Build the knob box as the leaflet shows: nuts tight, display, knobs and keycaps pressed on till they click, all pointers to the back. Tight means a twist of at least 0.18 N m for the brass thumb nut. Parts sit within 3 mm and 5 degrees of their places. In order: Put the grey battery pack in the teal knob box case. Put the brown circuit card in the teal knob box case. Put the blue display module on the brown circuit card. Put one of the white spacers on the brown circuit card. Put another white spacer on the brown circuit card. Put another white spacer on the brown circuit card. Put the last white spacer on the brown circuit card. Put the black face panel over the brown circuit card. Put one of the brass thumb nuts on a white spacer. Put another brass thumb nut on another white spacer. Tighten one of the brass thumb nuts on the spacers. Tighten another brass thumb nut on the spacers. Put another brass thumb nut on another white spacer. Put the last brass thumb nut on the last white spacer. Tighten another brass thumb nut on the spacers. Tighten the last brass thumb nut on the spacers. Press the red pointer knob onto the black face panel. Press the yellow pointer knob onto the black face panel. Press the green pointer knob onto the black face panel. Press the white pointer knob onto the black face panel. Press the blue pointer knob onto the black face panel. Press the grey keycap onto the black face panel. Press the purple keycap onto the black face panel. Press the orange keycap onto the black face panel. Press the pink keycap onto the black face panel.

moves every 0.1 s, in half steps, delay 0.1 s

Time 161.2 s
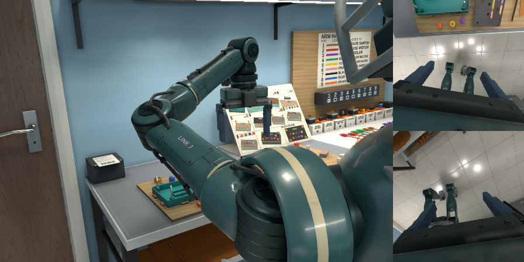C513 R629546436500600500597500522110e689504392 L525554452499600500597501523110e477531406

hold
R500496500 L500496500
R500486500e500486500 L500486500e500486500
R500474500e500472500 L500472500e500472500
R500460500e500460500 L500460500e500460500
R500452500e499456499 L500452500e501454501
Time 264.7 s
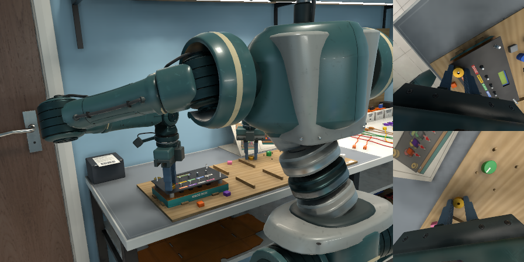C513 R547606565501600501597499477025e613535534 L473593472499600500525500597025e426527415

R488466489500488500500
R475470474499474499500
R451470450499450499500
R432470430500430500500
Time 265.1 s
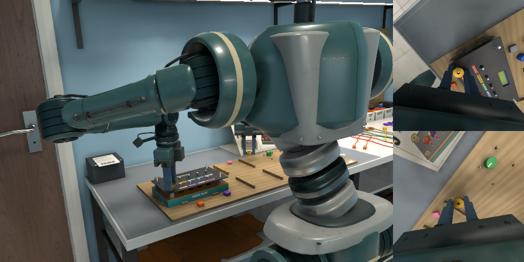C513 R544600561502600501600499490025e613533535 L473593472499600500525500597025e426527415

R421470417500420500500
R420470416497418500500
R417470416497416500500
R418472418500416500500
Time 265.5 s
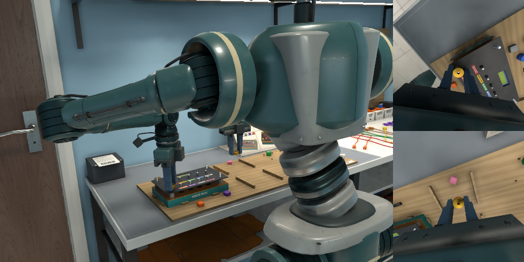C513 R527593544501600500589499546025e603531536 L473593472499600500525500597025e426527415

R420470416500416500500
R421472417499420501500
R420472419499420501500
R426478424500424500500
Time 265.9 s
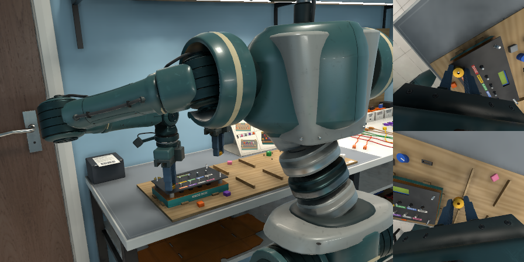C513 R510587527501600500546499589025e587528535 L473593472499600500525500597025e426527415

R445488445500444500500
R469500469499468501500
R485504487499484501500
R494502495
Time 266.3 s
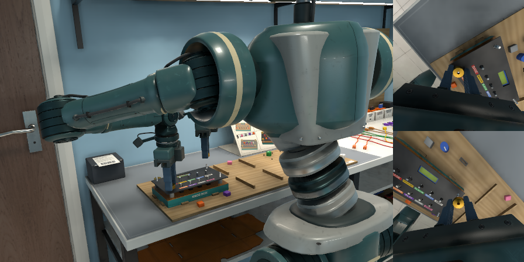C513 R500585517501600500512500599025e574527532 L473593472499600500525500597025e426527415

hold
hold
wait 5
R504516501
R507532501
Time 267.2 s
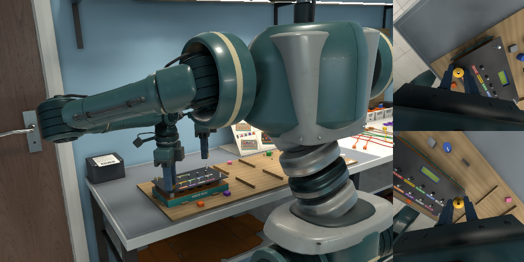C513 R500586516501600500511500599025e573527532 L473593472500600500525500597025e426527415

R507530501501500501500
R501518501
R500510500
R500512500
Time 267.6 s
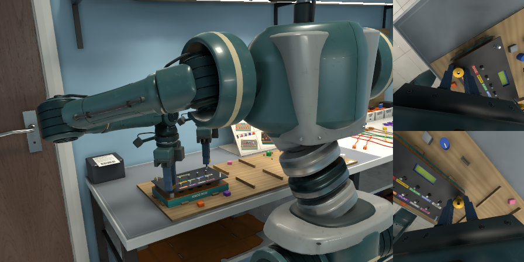C513 R501591516500600501511499599025e574529532 L473593472499600500525500597025e426527415

R500516500
R500518500
R500512500
hold
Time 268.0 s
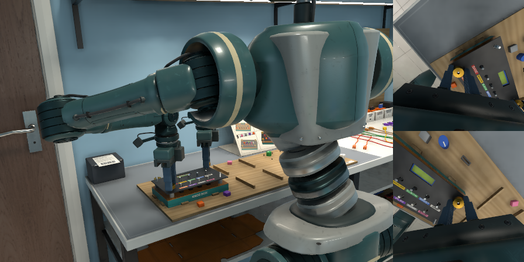C513 R501594516500600501511499599025e574531531 L473593472500600500525500597025e426527415

hold
R500502500500548500500 L500502500500550500500
R499502501500598500500 L500502500500600500500e500488508
R499502501499624499500 L500502500500622500500
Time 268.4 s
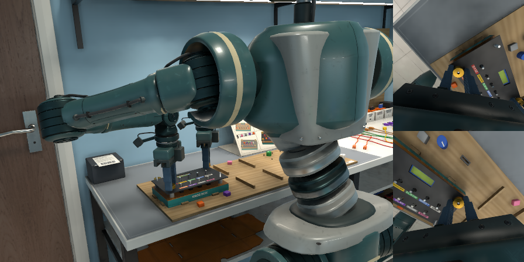C513 R501594516500600501522499597025e574531531 L473593472499600500536500593025e426527415

R499502501500624500500 L500502500499624499500
R499502501500626500500 L501502499499626499500
R500502503500626500500 L500502497500624500500e500482508
R500502503500624500500e502526491 L500502497500622500500
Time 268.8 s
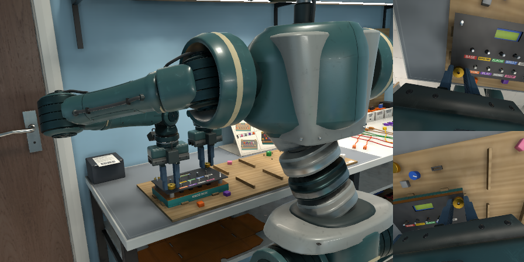C513 R501594516501600501590499545025e574534530 L474593472500600500595500531025e426525417

R500502503500626500500 L499502499499624501500
R500502503500624500500 L499502499499622501500
R500502503500624500500 L497502497499622501500
R500502503500624500500 L497502497499622501500
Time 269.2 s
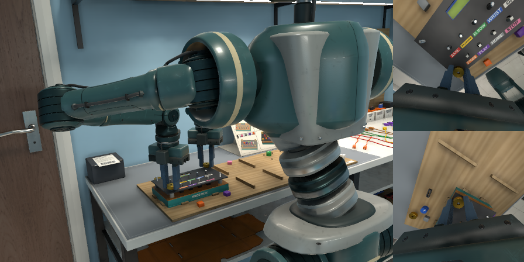C513 R501594516501600501591500458025e575539528 L474593472500600500584500446025e425522418

R499502504500626500500 L497502497499624501500e499486504
R499502504500626500500e502530486 L497502497499624501500
R499502504500626500500 L496502499499624501500
R499502504500624500500 L496502499499622501500
